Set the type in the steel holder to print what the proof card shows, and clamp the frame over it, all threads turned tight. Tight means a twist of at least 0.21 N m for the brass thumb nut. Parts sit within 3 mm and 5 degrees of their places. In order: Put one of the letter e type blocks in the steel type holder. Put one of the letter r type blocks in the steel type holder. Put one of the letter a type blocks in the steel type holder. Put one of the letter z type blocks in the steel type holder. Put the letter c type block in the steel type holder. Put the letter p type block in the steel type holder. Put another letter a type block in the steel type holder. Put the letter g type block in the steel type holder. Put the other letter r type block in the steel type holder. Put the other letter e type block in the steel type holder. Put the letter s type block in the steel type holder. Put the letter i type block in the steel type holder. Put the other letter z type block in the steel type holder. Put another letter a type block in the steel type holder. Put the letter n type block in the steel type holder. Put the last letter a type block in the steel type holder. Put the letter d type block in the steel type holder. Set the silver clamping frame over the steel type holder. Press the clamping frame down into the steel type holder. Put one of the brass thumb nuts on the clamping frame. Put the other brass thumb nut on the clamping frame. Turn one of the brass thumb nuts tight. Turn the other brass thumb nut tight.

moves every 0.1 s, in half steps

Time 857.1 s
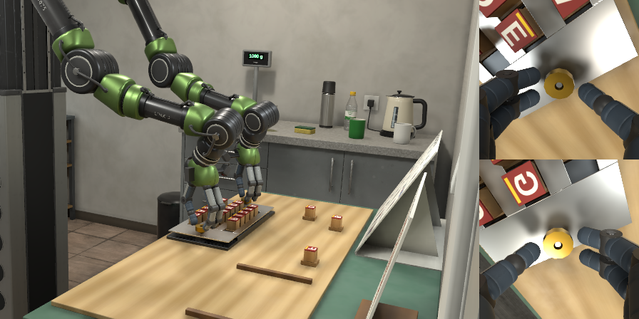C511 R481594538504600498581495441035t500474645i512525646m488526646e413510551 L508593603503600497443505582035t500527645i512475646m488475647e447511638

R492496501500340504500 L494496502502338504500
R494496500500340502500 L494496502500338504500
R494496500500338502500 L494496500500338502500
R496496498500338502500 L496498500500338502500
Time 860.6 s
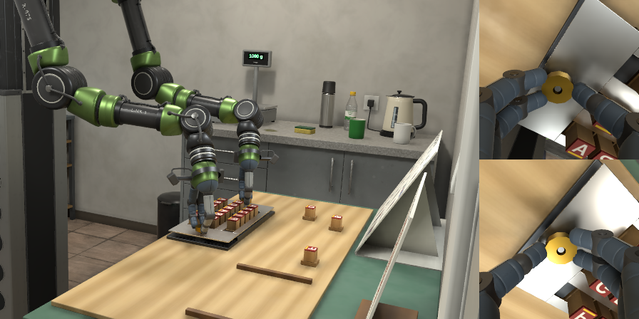C511 R481596538498600505460495592020t500481644i512518645m488519646e393521562 L508596603499600505508505400021t500520645i512481646m488483646e432521654

R494496500496662500500t500509497i500493498m500490497 L494496502496662502500t500491497i500508498m500507498
R494496500498662502500t500510496i500492497m500489496 L494496502498664502500t500490497
R494496500498662502500 L494496504498664502500t500490496i500509497m500508497
R494496502500662502500 L494496504500664502500t500489496i500510497
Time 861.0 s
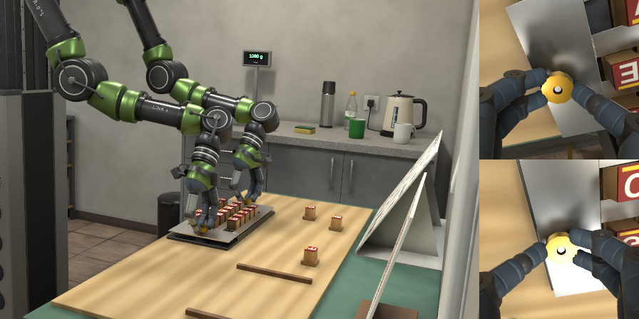C511 R481596538503600504555495584019t500482644i512517646m488519646e406515561 L508596603504600502421504439020t500519645i512481646m488483646e445515649

R496496502500664502500t500509497 L496496504502662502500
R496496502502664502500 L496496504502662502500
R496496502502664502500 L496496504502662502500t500490497i500509497m500507498
R496496502502662502500 L498496506502662502500t500493498i500507498m500505499
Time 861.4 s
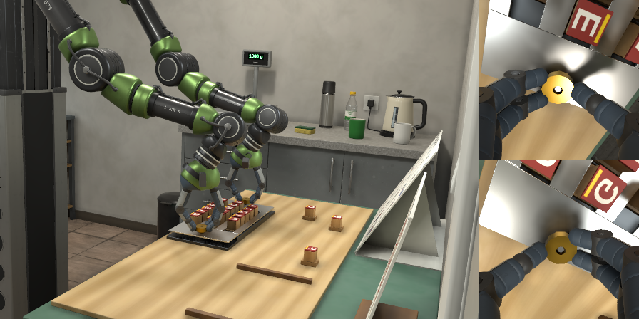C511 R481596539505600500599495510019t500481644i512517645m488518646e416509556 L508596603505600499403505523020t500519644i512481646m488483646e452509641

R498496504502662502500 L498496506504662502500
R498496504504662500500 L498494506504662502500
R498496504504664500500 L498496506504662500500
R498496504504664498500 L500496504502662500500
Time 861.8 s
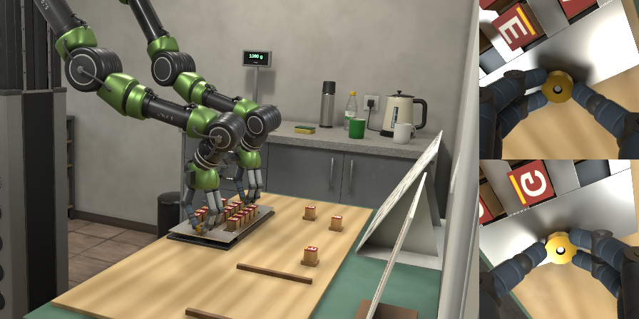C511 R481596539503600496572495431019t500481645i512517645m488518646e413510551 L508596604502600496456504590020t500519645i512481646m488483646e448510637

R500496504504664498500 L500496504502662500500
R500496502504664498500 L500496504502662500500
R500496502504664498500 L502496504502662498500
R502496502502664496500 L502496502502662498500t500492498i500508498m500507498
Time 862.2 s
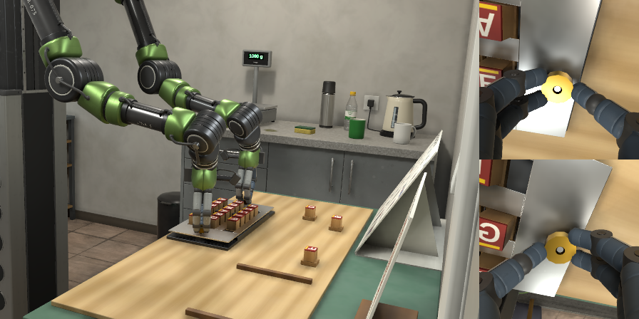C511 R482596539499600495492495400019t500481645i512517645m488518646e402517552 L509596603498600496541505591020t500519645i512481646m488483646e437517642

R502496502502664496500 L502496502502662496500t500491497i500510497m500508497
R504496502500664496500i500494498 L502496500500662496500t500490496i500511496m500509497
R502496500500658496500 L502496500500656496500
R502496500500650494500 L500496500498648498500
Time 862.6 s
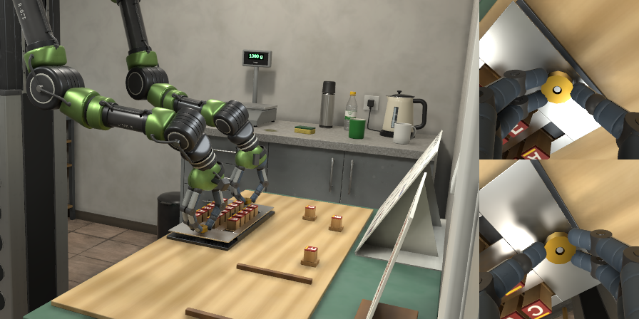C511 R482596538494600497418494443019t500480645i512516645m488518646e390522557 L509596603495600499596505526020t500519645i512481646m488483646e427522651

R500496500501628492500 L500498500498626496500
R500498500501602492500 L498498500496600496500
R498498500498568494500 L498498502496566496500
R500498500498538496500 L498498502498536498500
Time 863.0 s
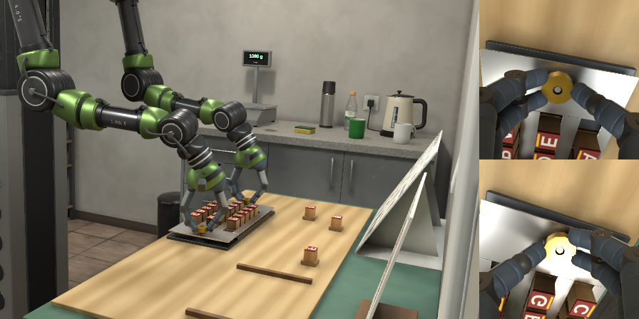C511 R482596538496600500400496501019t500480645i512516645m488518646e384524560 L509596603497600502594503466019t500519644i512482646m488483646e423524656

L500498502498516500500
hold
R500498502500502500500
hold
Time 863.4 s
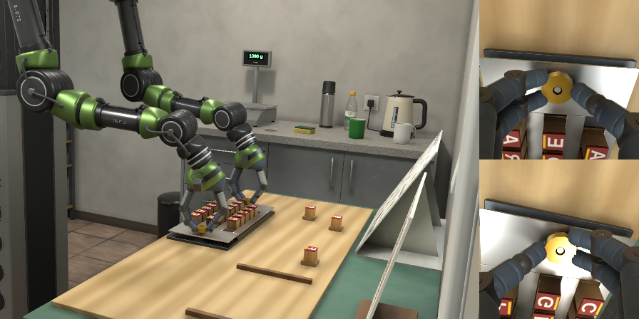C511 R482596538497600500400497508019t500481645i512516645m488518646e383524561 L509596603498600501591503459019t500519644i512482646m488483646e423524656

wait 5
R500498504
hold
hold
R502496504500482500500t500507498i500496499m500493498 L500496502500480502500t500493498i500507498m500506498
R504492504500460500500t500502500i500499500m500498500 L502494502500458502500t500498499i500502499m500502499
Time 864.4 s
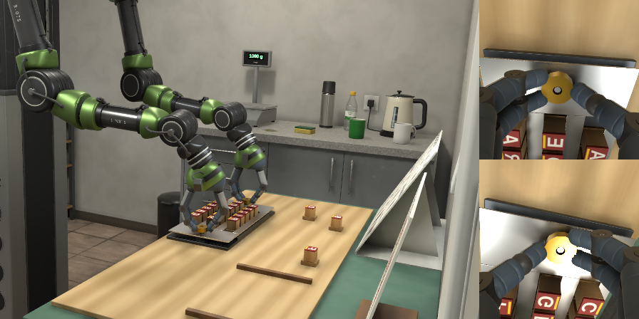C511 R482596538496600500400496506019t500481645i512517646m488518646e384524561 L509596603498600501592503461020t500519645i512482646m488483646e423524656

R504490504500426500500t500499500i500501500m500501500 L502492502500424502500t500501500i500499500m500499500
R504488506500398500500t500498500i500502500m500502500 L504488504498396500500t500502500i500498500m500498500
R502486506500372498500t500496499i500502499m500503499 L502486504498370500500t500503500i500497500m500497500
R500486506502354498500t500496500i500502499m500503499 L500488504500354498500t500504500i500496500m500496500
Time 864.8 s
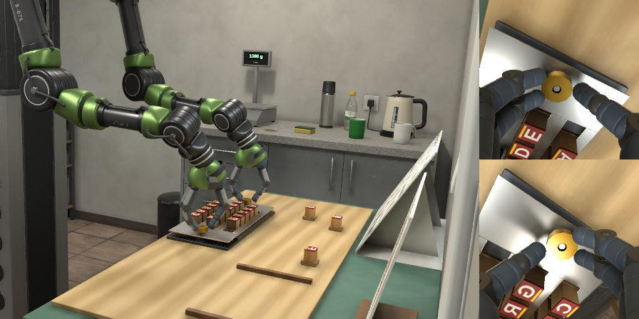C511 R482595539496600498408495460025t500478645i512521646m488521646e387523558 L509595603496600499600504508025t500522645i512479646m488479647e425523653

R498490504502344498500i500502499 L498490504502344498500i500496500m500494499
R496492504504338498500i500503500m500503500 L498492504502340498500t500503501m500496500
R494494502504338500500t500498501i500503501 L496494504502338498500i500498500
R494494504504338500500m500502501 L494496504502338498500
